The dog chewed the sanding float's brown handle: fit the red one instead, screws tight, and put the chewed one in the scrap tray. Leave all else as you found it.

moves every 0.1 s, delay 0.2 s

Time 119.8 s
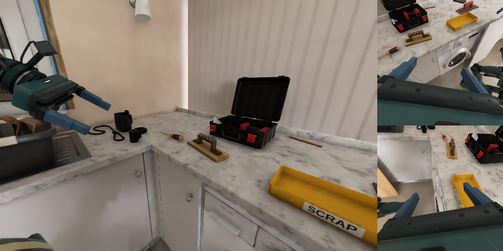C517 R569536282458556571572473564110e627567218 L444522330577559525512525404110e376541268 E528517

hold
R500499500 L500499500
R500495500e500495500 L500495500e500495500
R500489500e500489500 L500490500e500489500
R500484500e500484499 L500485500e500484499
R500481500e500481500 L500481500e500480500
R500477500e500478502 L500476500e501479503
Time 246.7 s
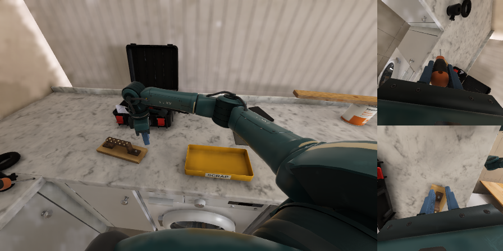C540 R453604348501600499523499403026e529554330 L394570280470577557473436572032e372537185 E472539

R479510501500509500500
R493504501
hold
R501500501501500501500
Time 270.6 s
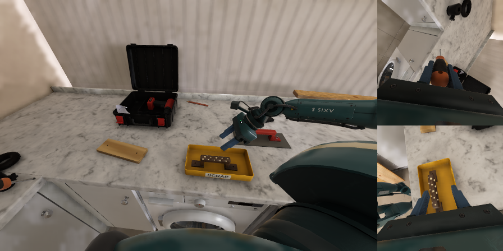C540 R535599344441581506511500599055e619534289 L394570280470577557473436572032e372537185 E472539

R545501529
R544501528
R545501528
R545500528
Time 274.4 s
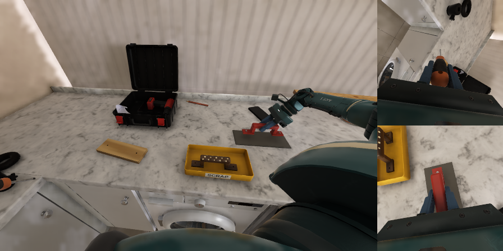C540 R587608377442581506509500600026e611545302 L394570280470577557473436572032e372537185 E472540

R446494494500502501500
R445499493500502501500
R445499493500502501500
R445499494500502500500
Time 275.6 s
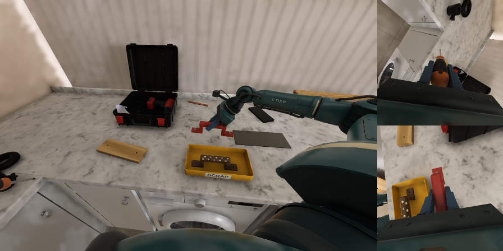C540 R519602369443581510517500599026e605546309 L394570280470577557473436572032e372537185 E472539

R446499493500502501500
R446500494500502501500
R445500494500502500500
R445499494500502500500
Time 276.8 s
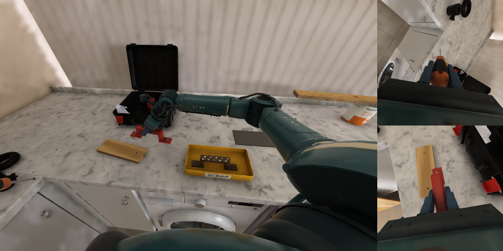C540 R448602361444582515526500597026e555556332 L394570280470577557473436572032e372537185 E472539

R446501495501502500500
R449507495501502501500
R454513495500502501500
R473520497
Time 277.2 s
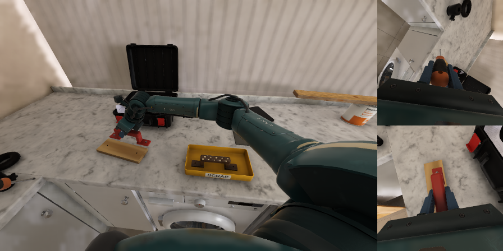C540 R425603358445582517528500596026e531556331 L394570280470577557473436572032e372537185 E472539

R489523499
R500516501
R501506501
hold
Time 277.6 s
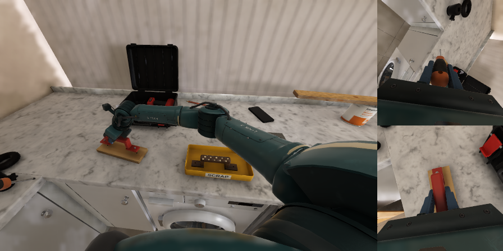C540 R415611357444581517530500596026e517559325 L394570280470577557473436572032e372537185 E472539

hold
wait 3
R501500500
hold
hold
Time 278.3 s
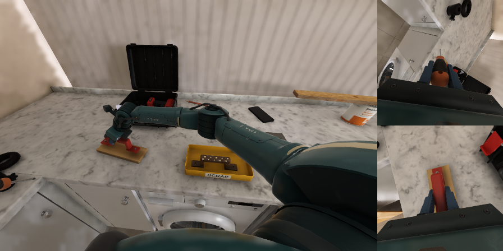C540 R415612357444581517530500596026e517560325 L394570280470577557473436572032e372537185 E472539

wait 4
R499504500
R499509500
R499510500
R500508500
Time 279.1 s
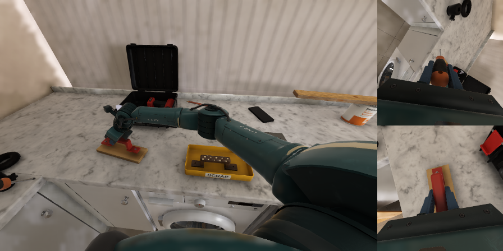C540 R415613357444581517530500596026e517561325 L394570280470577557473436572032e372537185 E472539

R500508500
R500507500
R500504500
hold
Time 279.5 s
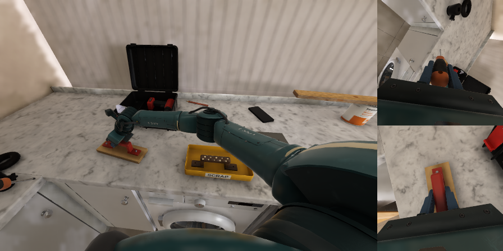C540 R414617357445581517529500596026e516563323 L394570280470577557473436572032e372537185 E472539

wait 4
R500500501
R500498502
R500498501
R499499500
R499499499
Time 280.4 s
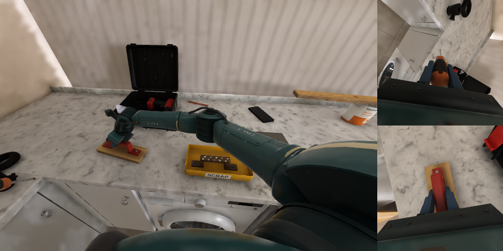C540 R414617357445581517529500596026e516562323 L394570280470577557473436572032e372537185 E472539

R499499498
R500499498
R501500498
R502500499
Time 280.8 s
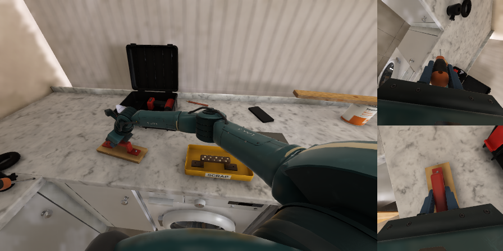C540 R414617357444581517530500596026e516562323 L394570280470577557473436572032e372537185 E472539

R502500500
R502500501
R501500502
R500500502
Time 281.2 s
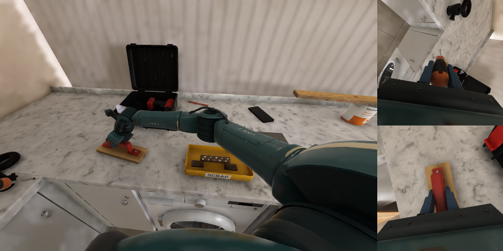C540 R415617356444581517530500596026e517562324 L394570280470577557473436572032e372537185 E472539

R499500501
hold
R499500499
hold
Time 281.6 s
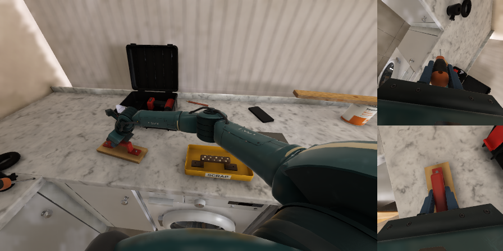C540 R415617357444581517529500596026e516563324 L394570280470577557473436572032e372537185 E472539

R500501499
hold
hold
hold
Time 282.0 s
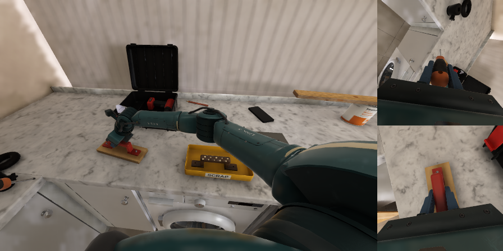C540 R414617357444581517529500596026e516563324 L394570280470577557473436572032e372537185 E472539

hold
hold
hold
R500501500500500500529
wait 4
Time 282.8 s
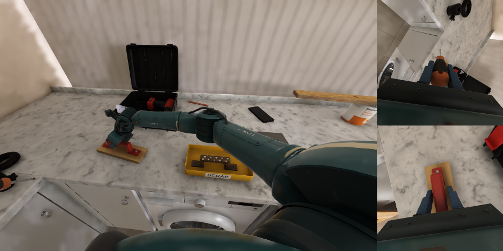C540 R414617357445582517529500596041e516563323 L394570280470577557473436572032e372537185 E472539

hold
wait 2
R500485500
R500470500
R500462500
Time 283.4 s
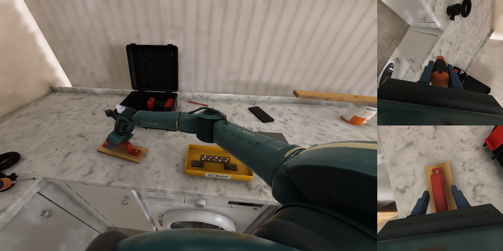C540 R414617357445581517529500596055e516563323 L394570280470577557473436572032e372537185 E472539

R500466500
R500479500
hold
hold
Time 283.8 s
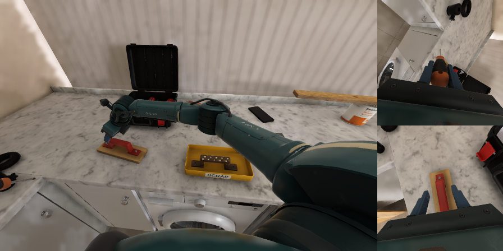C540 R414602357444581517530500596055e517555326 L394570280470577557473436572032e372537185 E472539

hold
R500500500
E502500
E518502
E548504
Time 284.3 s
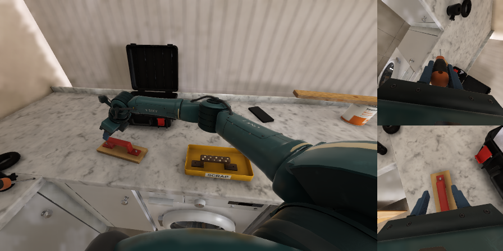C540 R414602357445581517530500596055e518555326 L394570280470577557473436572032e372537185 E472539

E582507
E607509
E616510
E607510
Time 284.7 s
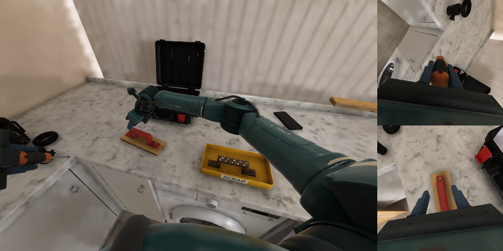C541 R445601372450581529550500587055e539555320 L408570302483577562489436576032e366536214 E485541

E580507
hold
hold
hold
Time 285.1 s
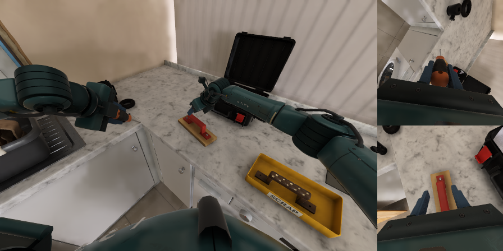C543 R511600383466581547581500558055e575554296 L448569334510577563522436574032e374535271 E509543

hold
hold
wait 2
B501502497
B504507488
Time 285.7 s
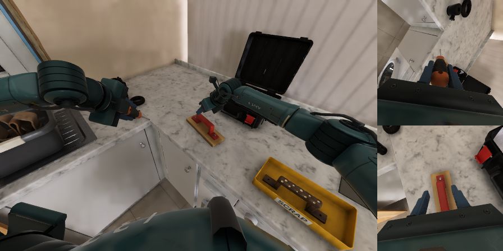C543 R518600382468581548584500555055e578554293 L453569336513577563525436573032e376535276 E511543

B509514474
B514522461
B517527451
B519530445
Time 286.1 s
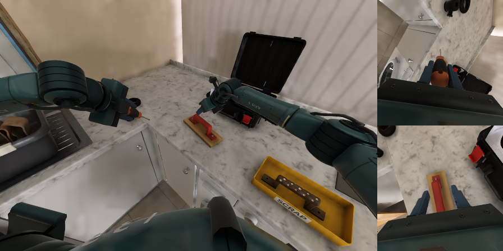C543 R518600382468581549584500555055e578554294 L453569336513577563525436573032e376535274 E511543

B519530445
B518529448
B516525455
B512519466
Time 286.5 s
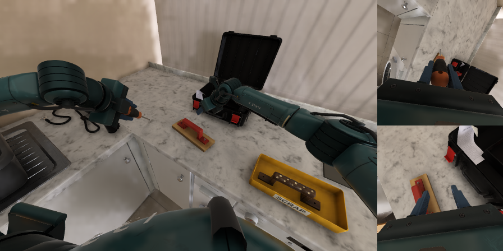C543 R518600382468581549584500555055e578554293 L453569336513577563525436573032e376535272 E511543

B507511478
hold
hold
hold
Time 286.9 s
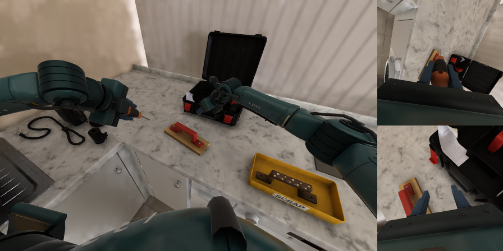C543 R518600382468582548584500555055e578554293 L453569336513577563525436573032e376535275 E511543

hold
hold
hold
R488504482500509500460 L511493514492493496500
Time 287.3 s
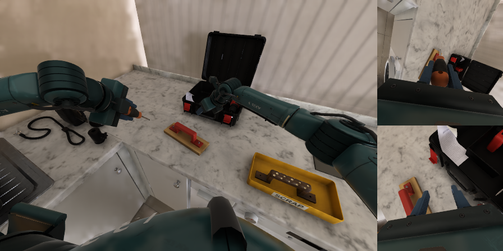C543 R518600382468581548584500555055e578554293 L453569336513577563525436573032e376535276 E511543

R475508465500518500500 L522486529484486492500
R469511457501521500500 L528485536480482492500
R471510458502522500500 L528488535480481493500
R469509457503523501500 L528492535480481494500
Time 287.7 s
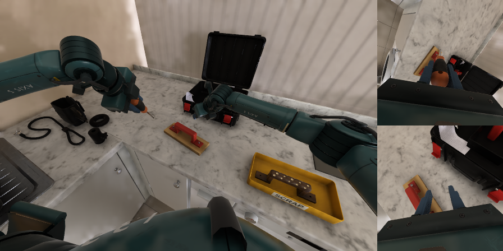C543 R511602373477581554592499540037e580554292 L459565344511585552510447584032e382533286 E511543

R468508457504523501500 L528497536481480495500e551489538
R469509457504523502500 L527503536482479497500e552490532
R471508460505521502500e464511502 L526507536482479498500
R482505474504514501500e475503502 L524510532484480499500
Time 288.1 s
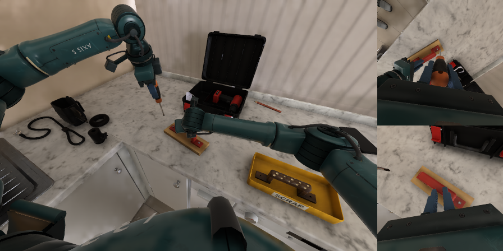C543 R498606354496577564600498508015e573558293 L471563360506596526480476595032e402529305 E511543

R493502489e489500501 L522513529486482501500
L518512524489486502500
L510507514494492501500
hold
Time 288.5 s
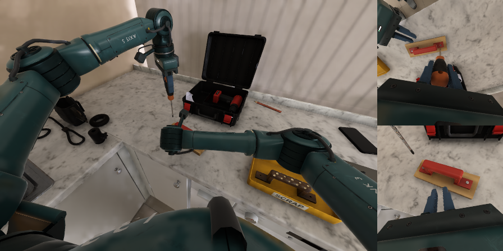C543 R492608345506574567600500491015e563561294 L481568373502600503454498589032e427527316 E511543

hold
hold
hold
hold
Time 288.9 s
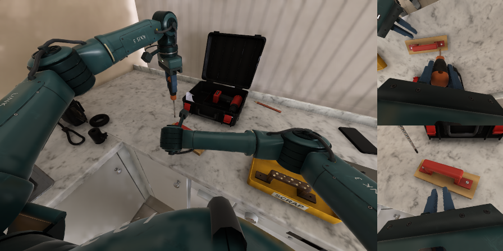C543 R492608345506574567600500491015e563561294 L482569375502600500450500586032e435527318 E511543

R500501500
hold
R501501500
hold
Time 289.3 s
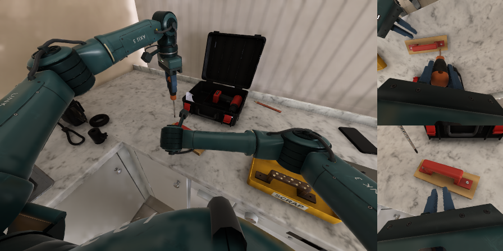C543 R492608345506574567600500491015e563561294 L482569375501600500450500586032e434527318 E511543

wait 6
R499499500
hold
hold
hold
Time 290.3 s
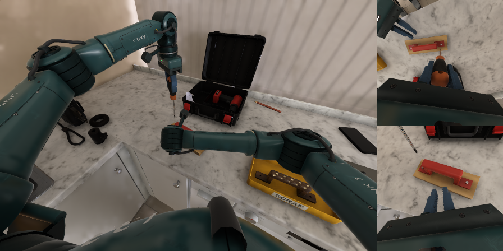C543 R492608345506574567600500491015e563561294 L482569375501600500450500586032e434527318 E511543

R500510518 L495512498
R500520535 L490524497
R500528532e488505499 L491527499
R500529520e489501500 L496520500
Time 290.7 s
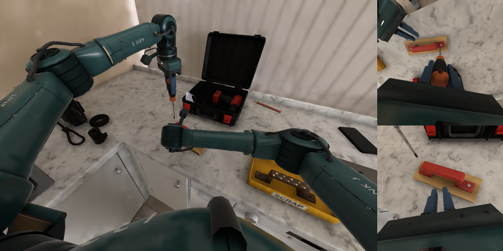C543 R492611351506574567600500491015e561562294 L481572375501600501450500586032e433528318 E511543

R501523509e493501500 L500511499500500501500
R501516503
hold
R500506499499500500500
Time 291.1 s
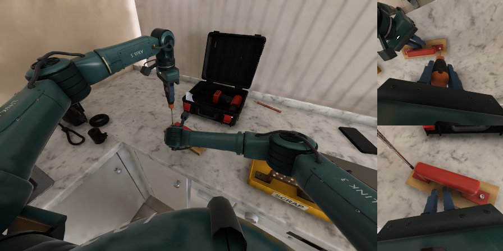C543 R492621358506574567600500491015e557563293 L479580374501600500450500586032e430532317 E511543

hold
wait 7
L501507501
L502515501
L502517501
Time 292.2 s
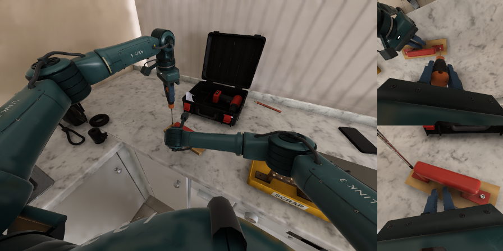C543 R492621358507573568600500491015e557563293 L479579374501600501450500586032e430532318 E511543

L501512501
L500509502
R499506499 L500509502
hold
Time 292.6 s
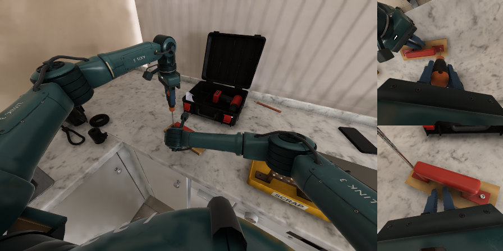C543 R492621359506573568600500491015e557563294 L480584374500600500450500586032e430534318 E511543

hold
hold
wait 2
L500508501500525499500
L501507501500550499500
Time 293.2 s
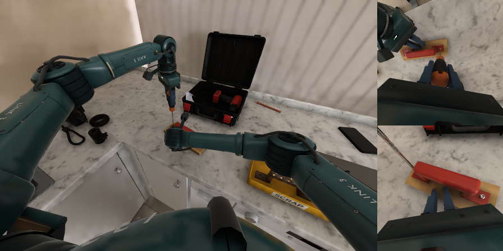C543 R492621359507573568600499491015e557563294 L480584374500600500450500586032e430534318 E511543

L501507501500559499500
L501506501500561499500
L500506500501561499500
L500506500501561499500
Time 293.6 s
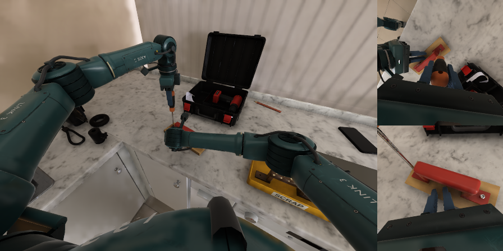C543 R492621359507573568600499491015e557563294 L480584374500600499527501596032e431535318 E511543

L500506501500561499500
L500506502500561499500
L500507501500561499500
L500507501500561499500
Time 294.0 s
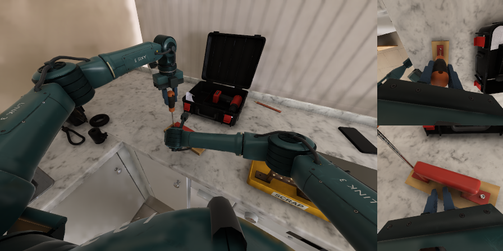C543 R492621359507573568600499491015e557563294 L480584374500600499587501550032e431535318 E511543

L501507501500561499500
L500506501500561499500
L500507501500562499500
L500507501500562499500
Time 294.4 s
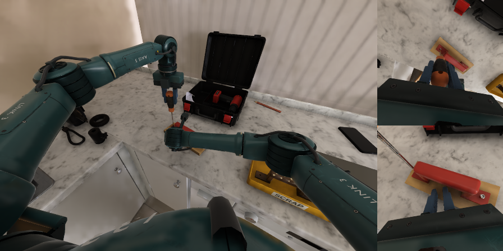C543 R492621359507573568600499491015e557563294 L479584374498600499593501464032e431535318 E511543

L500506501500561499500
L500506501500561499500
L500506502499561499500
L500507502499561499500
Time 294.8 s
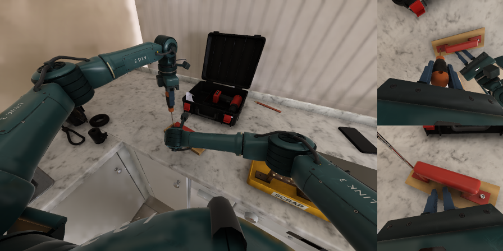C543 R492621359507573568600499491015e557563294 L479584374498600501529501404032e430535318 E511543

L500506501500562499500
L500506501500562499500
L500506502499561499500
L500506503499556500500
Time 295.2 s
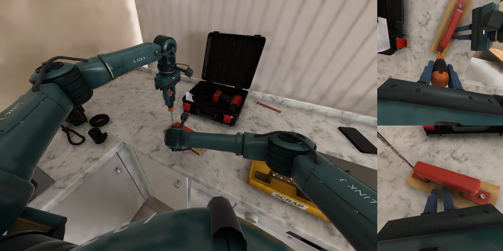C543 R492621359507573568600499491015e557563294 L479584374498600502443501418032e430535318 E511543

L500501502500536500500
L500497501500510499500
L499495501500478499500
L499496500500453500500
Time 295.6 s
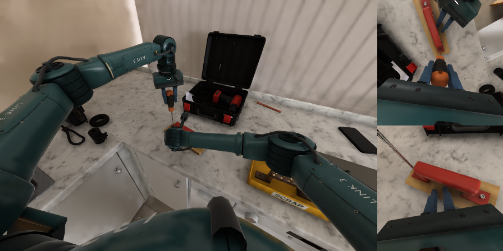C543 R492621359507573568600499491015e556563293 L479584374499600501405500468032e430535318 E511543

L499499500499442500500
L500500500499441500500
L500500500499440500500
L500500499500440500500e499496500
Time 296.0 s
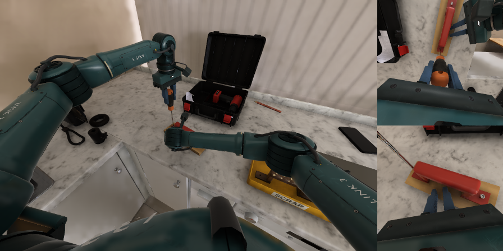C543 R492621358507573568600499491015e557563293 L479582374499600501446500416032e430534318 E511543

L500501499500440500500
L501500500500440500500
L501501500499439500500
L501501501499440500500
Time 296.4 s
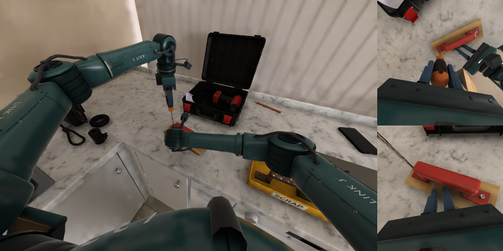C543 R492621359507573568600499491015e556564293 L479583373499600500532500405032e430534318 E511543

L501501501499440500500
L501500500500439500500
L501500500500439500500
L501500501499440500500
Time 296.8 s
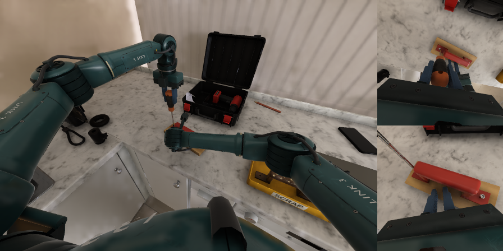C543 R492621358507573568600499491015e556564293 L479583373500600499594500466032e430534318 E511543

L501501502499440500500
L501501502499440500500
L500501502499439500500
L500500502499439500500
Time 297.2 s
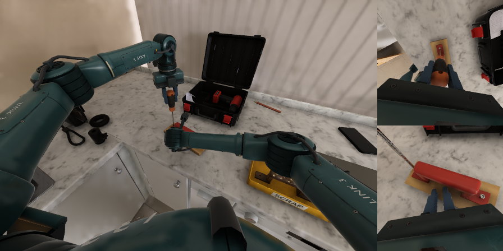C543 R492621358507573568600499491015e556564293 L480583374500600499586500552032e430534318 E511543

L500500502500440500500
L499500502500440500500
L499501501499439500500
L499502501499444500500
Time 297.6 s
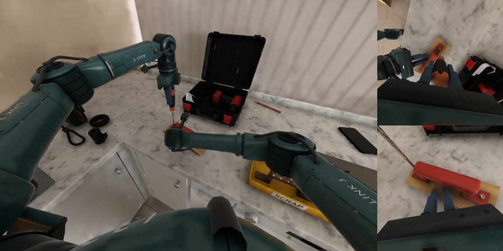C543 R492621358507573568600499491015e556564293 L480583374501600500513500599032e430535318 E511543

L499506501499465500500
L499510501500487500500
L499509501
hold
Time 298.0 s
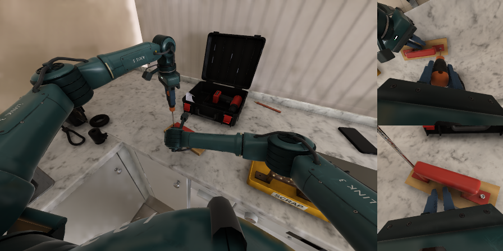C543 R492621359507573568600499491015e556564293 L480584374502600501450500587032e430535318 E511543

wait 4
L500502502
L500495502
L500489501
L500485500
